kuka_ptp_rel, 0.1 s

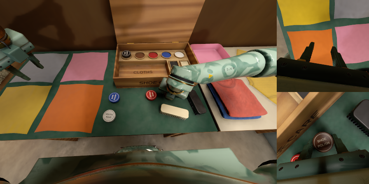R joints 101 41 -103 135 -155 112 -90, 427 -173 780, 26 -16 -95, -50 -86 0, 54. L joints 148 70 -121 120 -125 118 -104, 460 377 941, 7 21 -98, 94 -35 -1, 50. Torso joints 183. Base. Head -3 60. Camera 206 -3 1197, 50 -2 -87, -5 -100 0

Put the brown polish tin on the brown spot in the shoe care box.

R: PTP_REL {A1 0.28, A2 0.03, A3 0.17, A4 0.18, A5 0.29, A6 0.21, A7 -0.07}
R: GRIP(46.5)
